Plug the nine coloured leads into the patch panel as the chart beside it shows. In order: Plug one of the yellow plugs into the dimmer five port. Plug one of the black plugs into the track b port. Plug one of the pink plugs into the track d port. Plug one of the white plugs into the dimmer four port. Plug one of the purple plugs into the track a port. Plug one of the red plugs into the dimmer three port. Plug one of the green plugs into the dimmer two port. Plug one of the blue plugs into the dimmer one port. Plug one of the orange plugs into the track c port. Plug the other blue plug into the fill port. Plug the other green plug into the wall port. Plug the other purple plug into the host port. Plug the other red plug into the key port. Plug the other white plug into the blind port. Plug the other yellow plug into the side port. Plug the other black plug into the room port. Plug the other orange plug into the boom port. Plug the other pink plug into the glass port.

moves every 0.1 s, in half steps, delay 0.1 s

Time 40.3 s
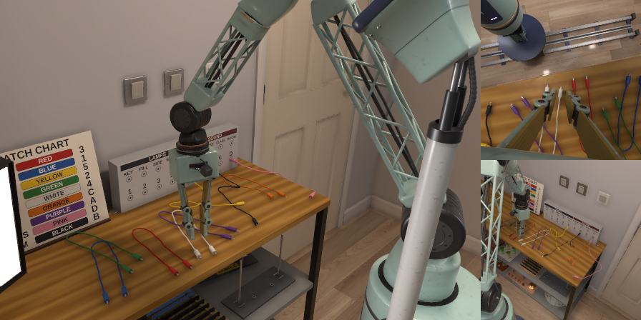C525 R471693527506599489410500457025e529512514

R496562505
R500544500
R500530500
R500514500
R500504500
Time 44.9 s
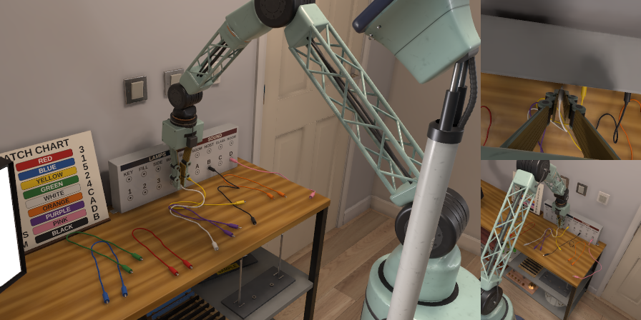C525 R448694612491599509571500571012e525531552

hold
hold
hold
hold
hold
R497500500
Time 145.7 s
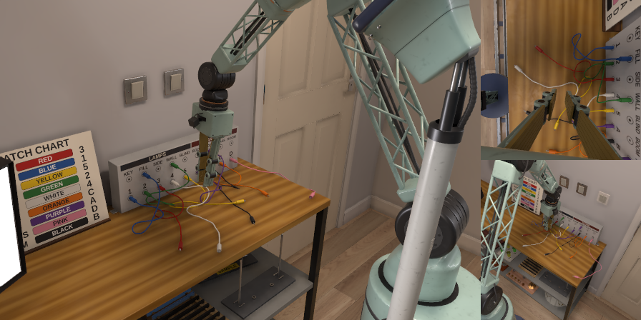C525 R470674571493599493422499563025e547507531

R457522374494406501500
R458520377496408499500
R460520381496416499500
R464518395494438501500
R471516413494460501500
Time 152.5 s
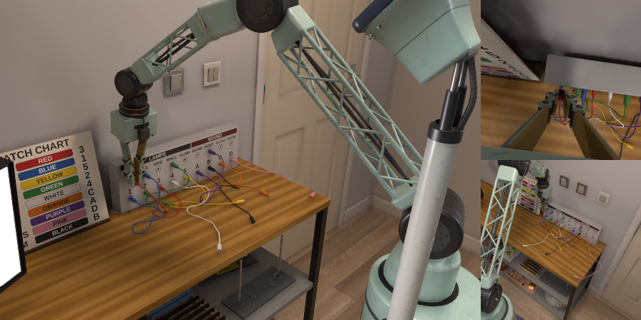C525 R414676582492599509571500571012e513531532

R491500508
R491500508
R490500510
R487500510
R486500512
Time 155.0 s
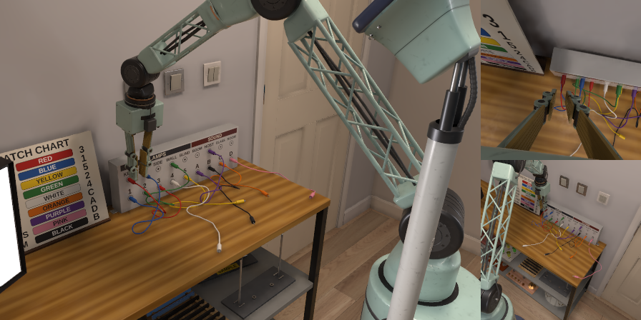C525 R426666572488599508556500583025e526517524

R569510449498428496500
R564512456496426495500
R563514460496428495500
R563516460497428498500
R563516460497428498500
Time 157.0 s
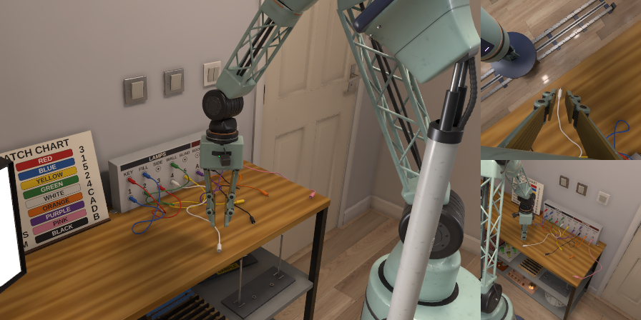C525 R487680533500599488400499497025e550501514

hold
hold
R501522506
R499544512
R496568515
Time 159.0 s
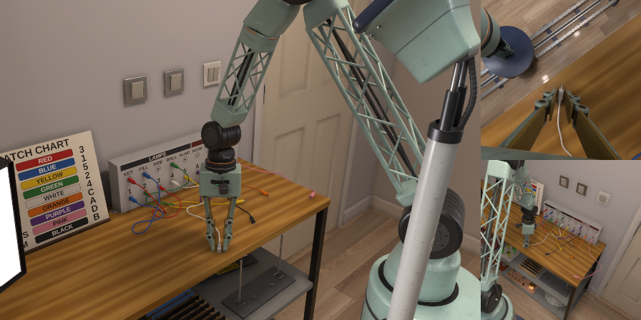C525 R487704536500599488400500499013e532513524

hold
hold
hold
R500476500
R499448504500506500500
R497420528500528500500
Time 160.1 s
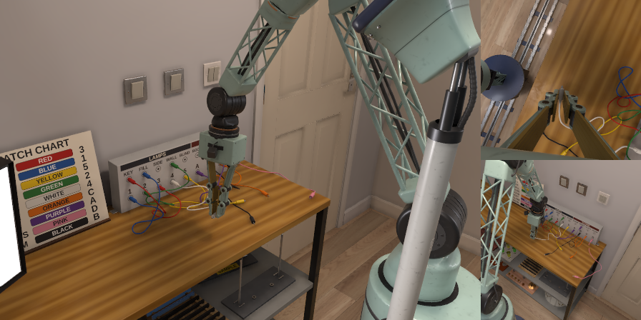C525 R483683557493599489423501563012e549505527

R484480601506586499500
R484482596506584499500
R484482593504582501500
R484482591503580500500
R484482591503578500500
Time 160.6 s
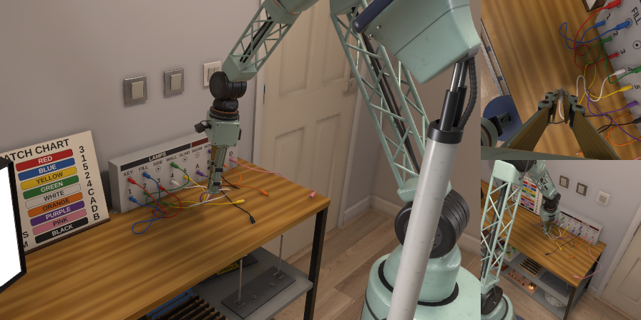C525 R479677582488599497487502599012e551506535

R478486589504578501500
R475488586506576499500
R469492587506574499500
R458496591503574500500
R448498591503568500500
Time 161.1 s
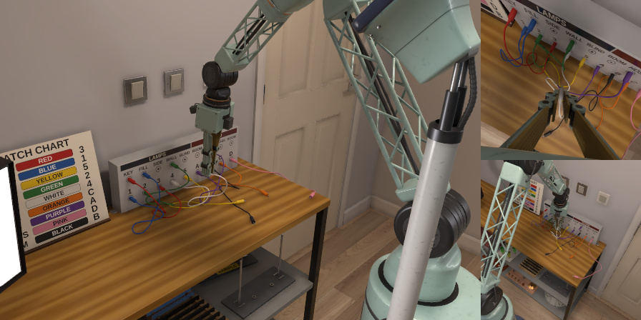C525 R471674608491599505559501581012e547512543

R439506584504546501500
R438508571504522501500
R450510552
R465508536505502504500
R482504517
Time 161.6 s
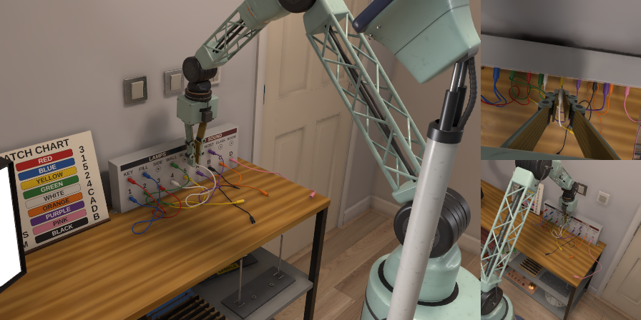C525 R459676622493599507571500571012e537522552

hold
hold
hold
hold
R498500503
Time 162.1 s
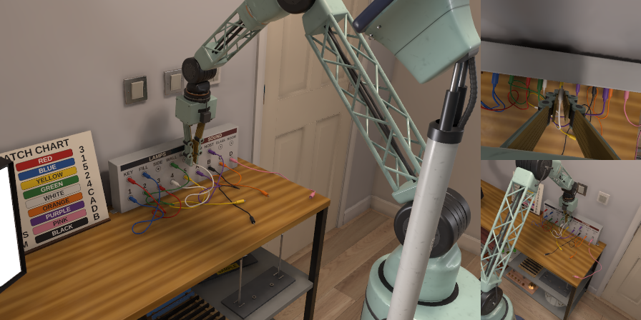C525 R458676623491599509571500571012e537522552

R494500505
R491502506
R490502507
R491500508
R494500508
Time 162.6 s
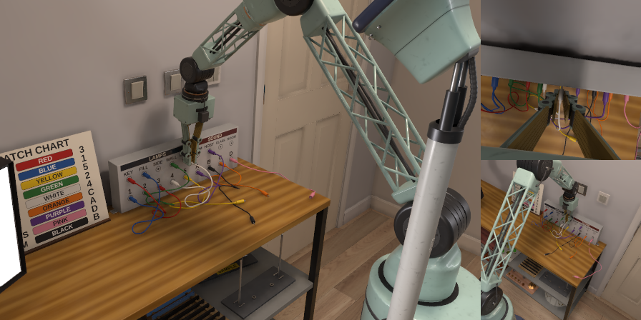C525 R456676624492599508571500571012e536524553

R492500507
R490500510
R487500510
R487500510
R486500512
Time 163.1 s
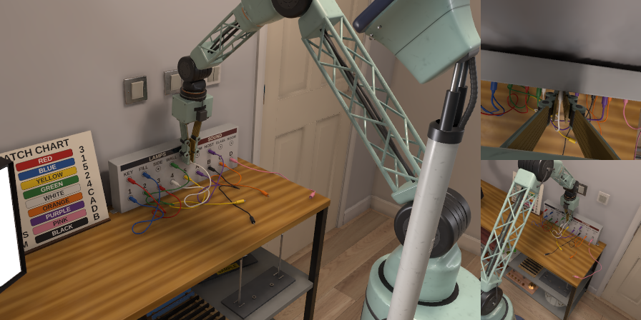C525 R455676626492599508571500571012e535525554

R486500512
R486500512
R487500510
hold
hold
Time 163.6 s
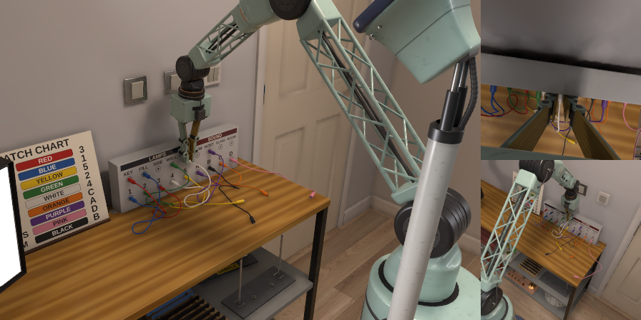C525 R454676627493599508571500571012e534526555

R495500504
R500500500
hold
hold
hold
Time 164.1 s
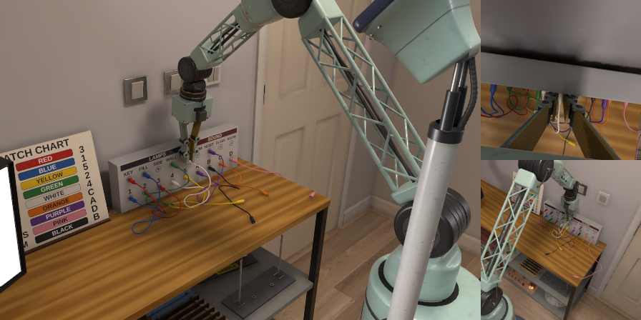C525 R454676626491599509571500571012e535525555

hold
hold
R500500500500500500513
hold
hold
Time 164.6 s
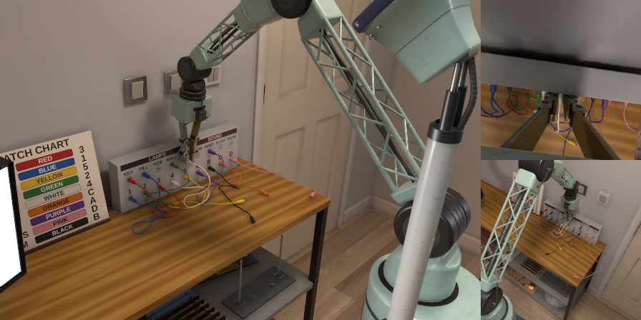C525 R454676626492599509571500571022e535525555

hold
R502488497
R506466492
R524448475500506500500
R554450448500518500500
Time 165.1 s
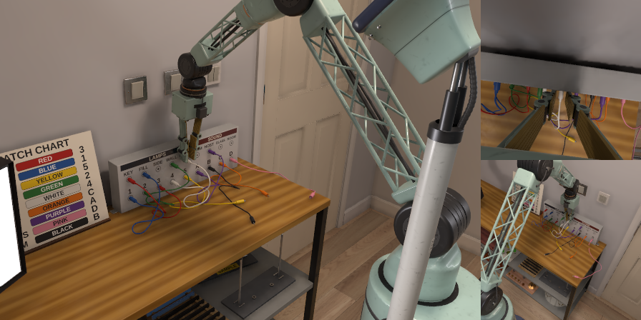C525 R456670624491599509572500570025e538521551

R571466436500536500500
R564488448500554500500
R551506466497568498500
R549514475495574496500
R551514479497574498500
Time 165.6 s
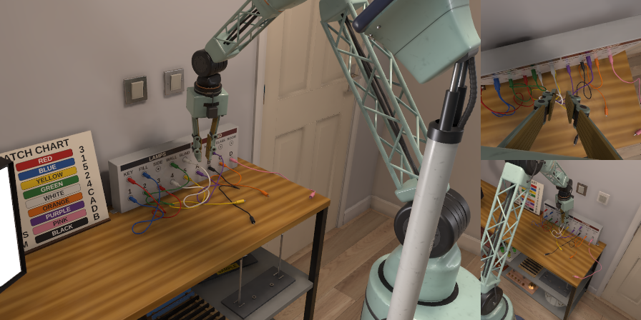C525 R472667612496599512596501527025e547511541

R552518482500574497500
R554522486500576497500
R557524485497578498500
R558526486497580498500
R557526488498582499500
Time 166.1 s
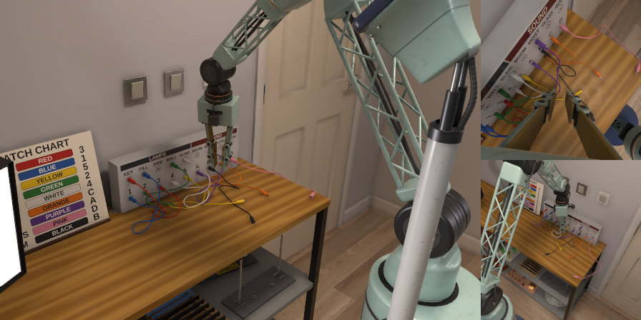C525 R488673608505599511587501451025e549510541

R557526488500582497500
R557526488500578497500
R554526488500570497500
R548522489498548499500
R538518493498526499500
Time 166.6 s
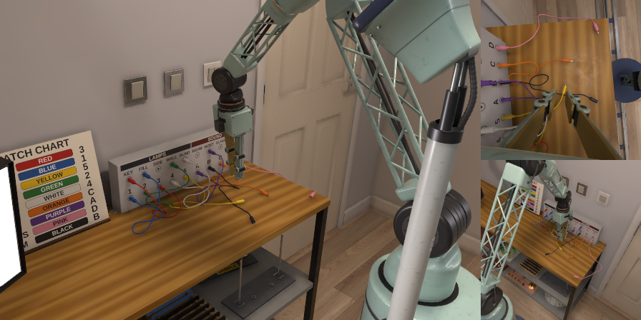C525 R502680605510599506545501411025e552510544

R522510497
hold
hold
hold
hold
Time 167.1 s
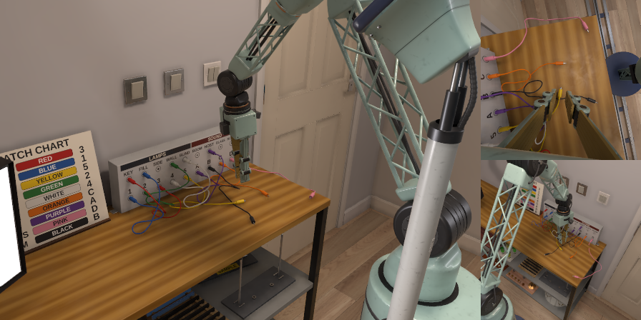C525 R504680605511599505544500410025e552510544

R503520500
R503542500500502500500
R504566501
R504576501500502500500
R504574501
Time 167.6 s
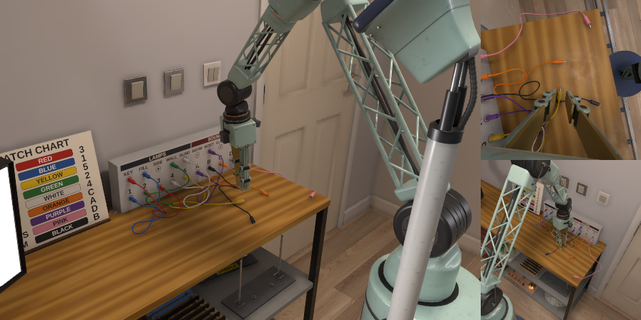C525 R505693605511599505542499409025e547516550

R502560501
R501540498
R498530499
R494518495
R486512495
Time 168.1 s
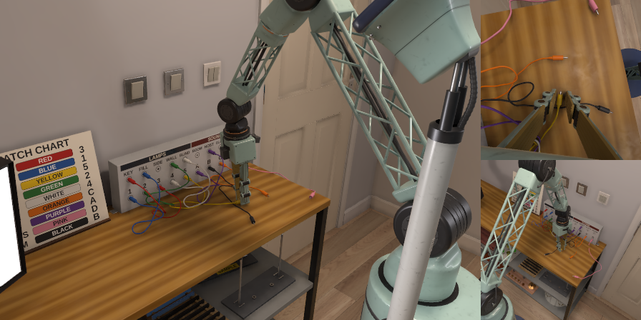C525 R504704604511599505542500409025e542521555

R483504492
R483502492
R489502494
hold
hold
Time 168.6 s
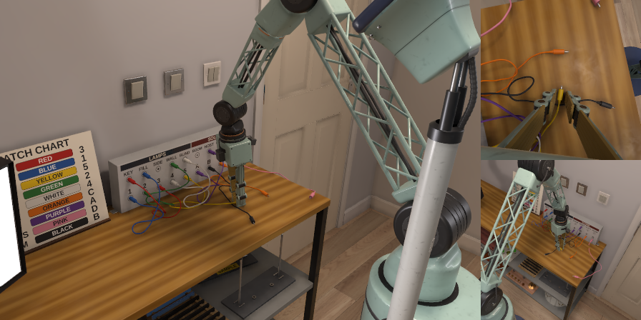C525 R501704603511599505542500409025e540522554

R500502500500502500490
R500502500500502500490
R500502500500500500490
hold
R500500500500500500484
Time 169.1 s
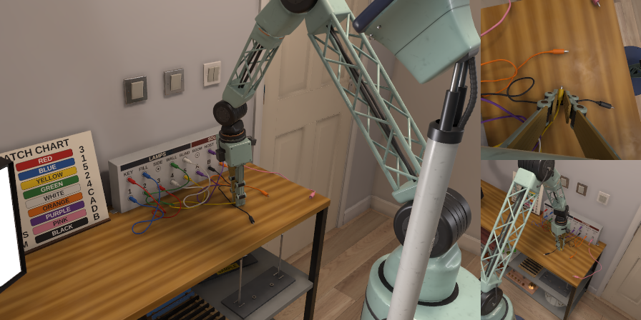C525 R501704603511599505542500409015e540522554

hold
hold
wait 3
R500478500
R497452498500494500500
R482424491500470500500
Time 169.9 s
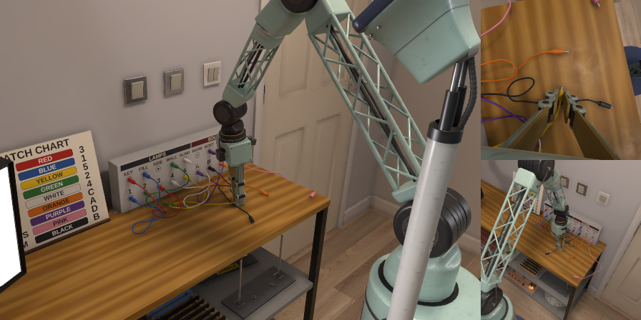C525 R501701603511599505542500409012e542519552

R461416485500444500500
R438426476500424497500
R420446469498414499500
R411464465498410499500
R408468463499408502500
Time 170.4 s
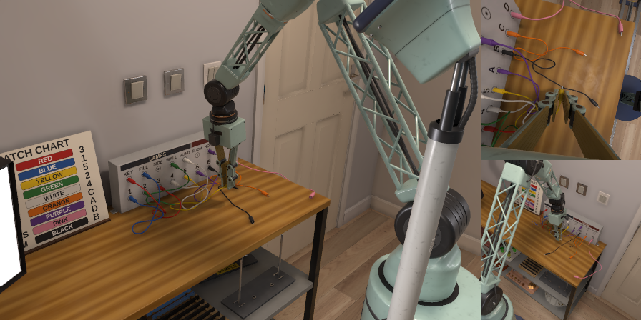C525 R485683597507599511590499457012e543512538

R409472464499410502500
R413474469498416503500
R414478477498420503500
R414482487498422503500
R413486502498422503500
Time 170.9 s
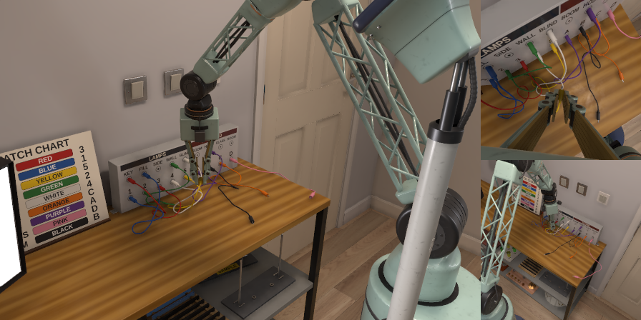C525 R464676589499599512597498525012e538513532

R410492519498426503500
R409498534499436504500
R419506547499460504500
R437508550501484506500
R457510543
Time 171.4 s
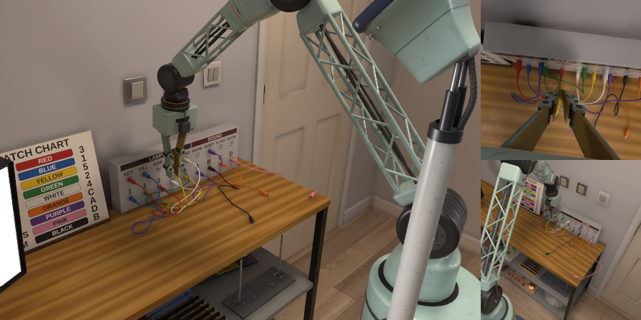C525 R442675597493599508571499570012e527522539

R473506529502500504500
R487504517
hold
hold
hold
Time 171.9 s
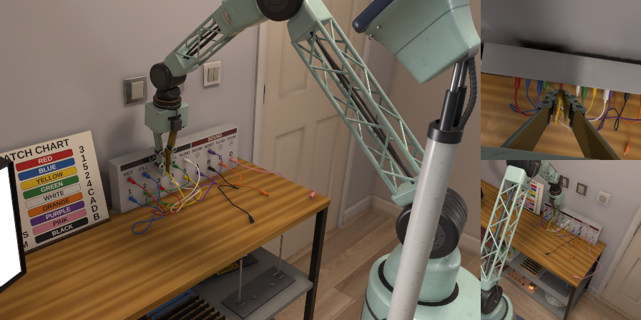C525 R437676602491599508570500571012e525525542

hold
hold
R496500502
R494500505
R492500507
R491500508
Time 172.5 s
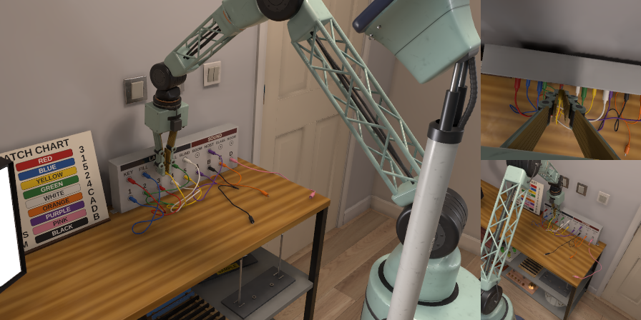C525 R436676603492599508571500571012e525526542

R491500508
R491500508
R493500510502500501500
R490500510
R490500510
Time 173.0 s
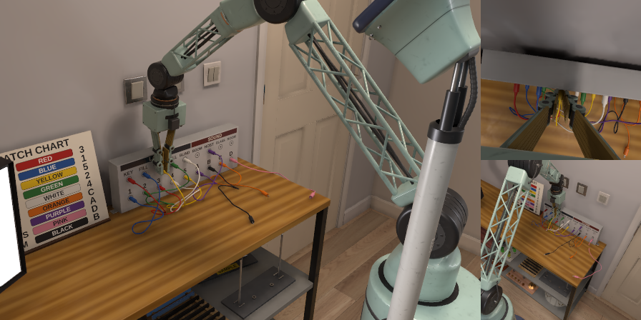C525 R434676604492599508571500571012e523527543

R487500510
R487500510
R486500512
R485500513
hold
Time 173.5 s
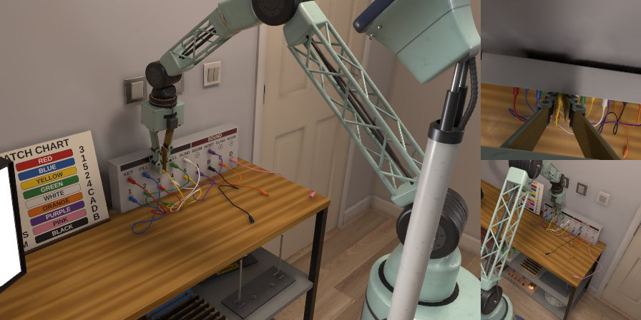C525 R433676606494600507571500571013e522529545

hold
R495500504
R498500499
R501500498
hold
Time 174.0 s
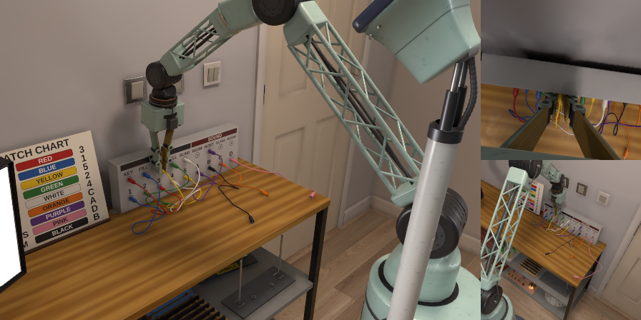C525 R433676605491599509571500571012e523527543

hold
R500498500498500499513
hold
hold
hold
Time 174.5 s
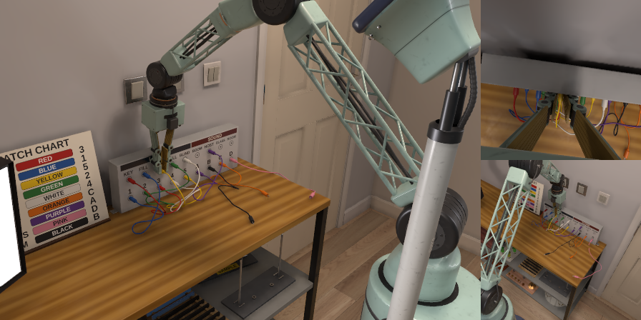C525 R433676605492599508571500571025e523528544

R502490497
R505468494
R523452477500498500500
R549450452500494500500
R567464438500478500500
